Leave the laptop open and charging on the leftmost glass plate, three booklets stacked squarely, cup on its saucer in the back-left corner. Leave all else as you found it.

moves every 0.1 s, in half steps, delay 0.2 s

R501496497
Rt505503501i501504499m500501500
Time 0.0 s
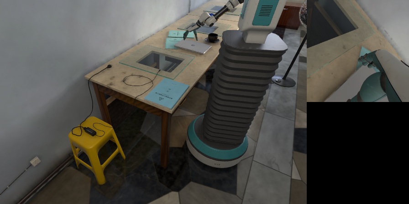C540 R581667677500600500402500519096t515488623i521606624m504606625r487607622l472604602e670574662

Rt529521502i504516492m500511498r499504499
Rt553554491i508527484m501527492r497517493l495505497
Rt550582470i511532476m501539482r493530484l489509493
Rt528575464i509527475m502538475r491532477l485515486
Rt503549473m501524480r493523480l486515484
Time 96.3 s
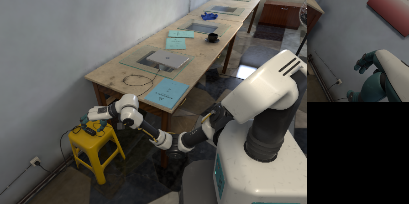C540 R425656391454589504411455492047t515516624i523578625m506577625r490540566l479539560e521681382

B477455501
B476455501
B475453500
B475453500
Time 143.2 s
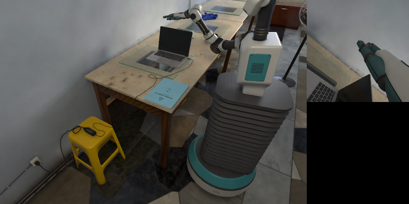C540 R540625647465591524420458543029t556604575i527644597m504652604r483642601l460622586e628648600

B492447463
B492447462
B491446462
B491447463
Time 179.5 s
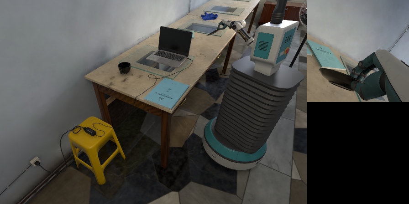C540 R660658727461577551453436561000t514537623i526550625m506552625r490543556l478542551e722672623

R508452460501532502500
R511460453500538500500t503529487m498481487
R511464450500540500500
R511464450500538500500
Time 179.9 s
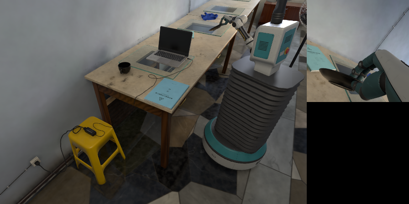C540 R662647721470577557465436568000t514537623i526550625m506552625r490543556l478542551e717673623

R511464450502538499500
R512462452502540499500
R511464453502540499500
R509470461500530500500
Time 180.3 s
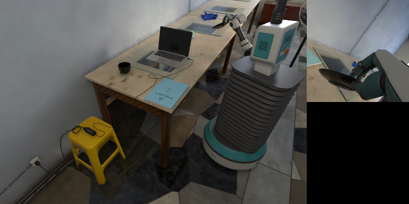C540 R665641712486577563484436575000t514537623i526550625m507552625r490543556l478542551e704677617

R505484478500516500500
Rt504529487m497480486
R499498498
hold
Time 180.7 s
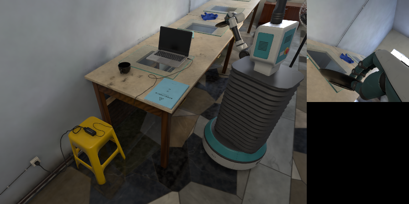C540 R667636706497577564498436577000t514537623i526550625m507552625r490543556l478542551e691677613

hold
B499502500
B498505501
R498494494502500499500 B496510502
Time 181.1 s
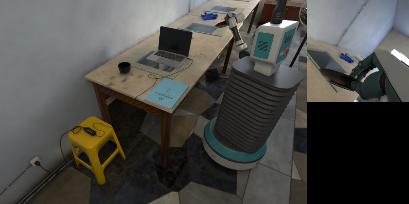C540 R667637707497577564498436577000t515537623i526550625m507552625r490543556l478542551e691677612

Ri493485493m497479485 B494514503
B493518503
B491521503
B490525504
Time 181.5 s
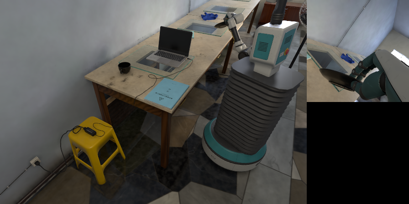C540 R662636701497577564497436576000t515537623i525550625m507552625r490543556l478542551e686677607

B488528505
B487531506
B485535507
Rt505528487i494485492m497479484 B484539507
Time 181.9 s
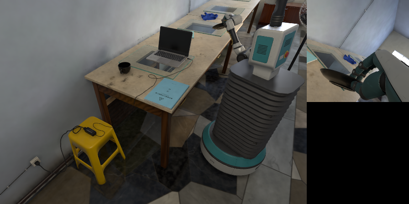C540 R655637692497577564496436577000t515537623i525550625m507552625r490543556l478542551e682677600

B482543507
B481545508
B480548509
B479550509
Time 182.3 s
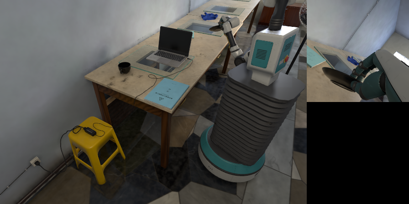C540 R643637675495577564494436576000t515537623i524550625m506551624r490543556l478542551e671677585

B478552509
B476555510
B476556510
B475559511
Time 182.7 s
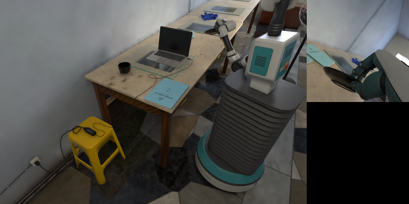C540 R627637654494577564492436576000t515537623i524550625m506551624r490543556l478542551e659677564

B475560511
B474562511
B473563511
B473564511
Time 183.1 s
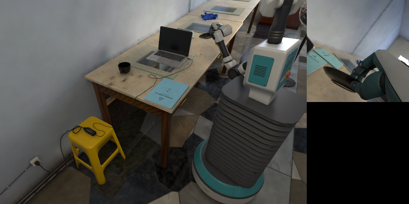C540 R608637626491577564490436576000t516537623i524551625m506551624r490543556l478542551e641677534

B472565512
B472565512
B472565512
R502496499 B472565511
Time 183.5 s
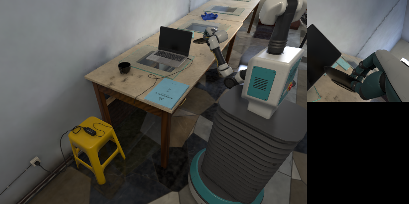C540 R592636601489577563487436575000t516537623i524551625m506551624r490543556l478542551e630677514

Rt503528488i495484492m497479484 B473564511
B473564512
B473564512
B474562511
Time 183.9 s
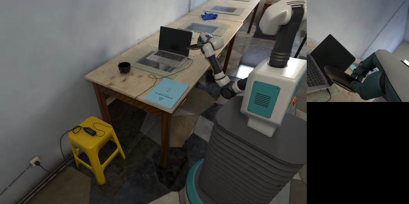C540 R576636572487577563485436575000t516537623i523551625m506550624r490543556l478542551e616677487

Rm498482486 B475560510
B474560511
B475557511
Rt501528487 B476556510
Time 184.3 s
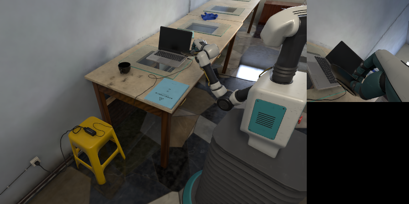C540 R560637544485577563483436575000t516537624i521552625m506548623r490543556l478542551e604677460

B477554509
B479551509
B480548509
Rt500527488 B481547508
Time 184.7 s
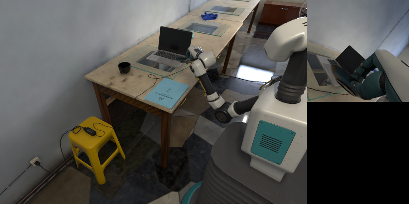C540 R548636518483577562480436574000t516537624i521552625m506548623r490543556l478542551e593677435

B482544508
B483540507
B484537507
B486533506
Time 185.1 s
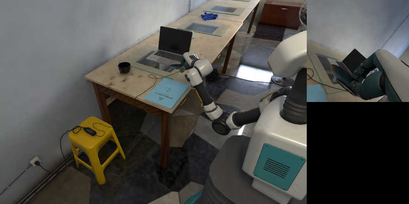C540 R537636497482577562479436573000t516537624i521552625m506548623r490543556l478542551e585677414

Rt499527488 B487530505
B489527505
B490523504
B492519503
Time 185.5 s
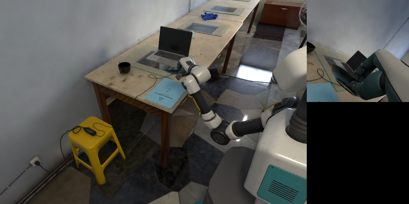C540 R530637480481577561477436573000t516537624i521552625m506548623r490543556l478542551e578677396

B494515503
Rt498527488 B496511502
B497507501
hold
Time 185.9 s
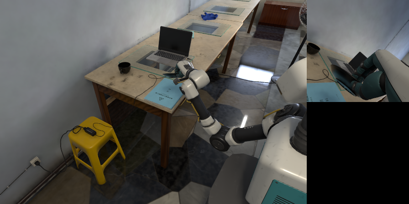C540 R527636472480577561477436573000t515537624i521552625m506549623r490543556l478542551e576677389

B501501501
B505500500
B509501500
Rt497527488 B513502500
